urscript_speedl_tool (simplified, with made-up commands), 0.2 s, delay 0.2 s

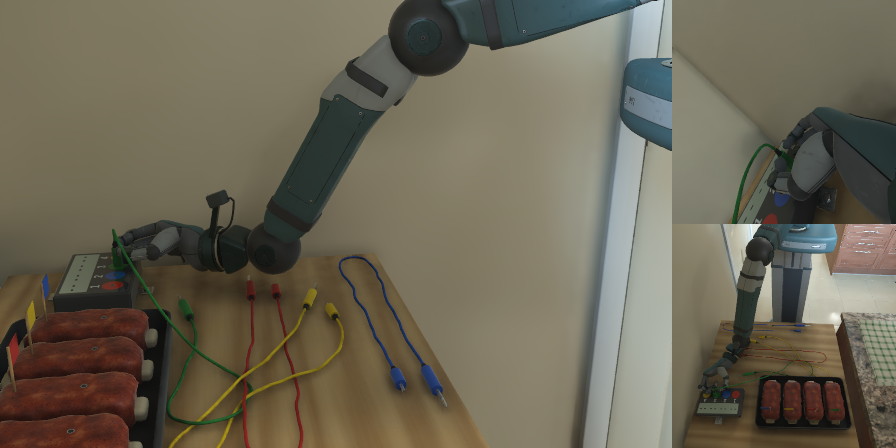R -321 385 1014, -92 12 -38, -37 5 93, 9, tips 17 30 106, 18 64 108, 6 44 74. Base. Camera 444, 0 32 95, 100 0 0

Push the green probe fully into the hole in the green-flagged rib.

speedl(in_tool([0.015, -0.007, -0.054, -0.04, -0.19, -0.11]), a=5)
rq_move(231)
set_thumb([0.000, 0.000, 0.000])
set_index([0.000, 0.000, 0.000])
set_middle([0.000, 0.000, 0.000])
set_base([0.000, 0.000, 0.00])
